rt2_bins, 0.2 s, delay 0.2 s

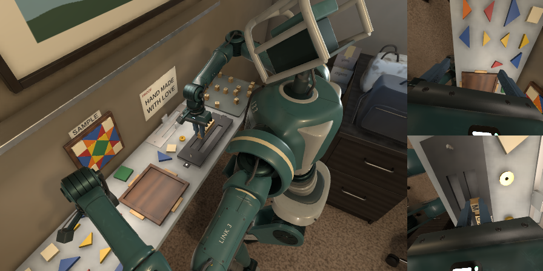R 357 -23 49, -12 0 -99, 99 0 -12, 17. L 335 484 164, 1 0 -100, 99 -16 1, 110. Base. Camera -19 585 802, 35 -59 -73, -87 -50 -1

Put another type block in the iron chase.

0 130 127 127 128 128 128 234 128 128 128 128 128 128 0 128 128 128
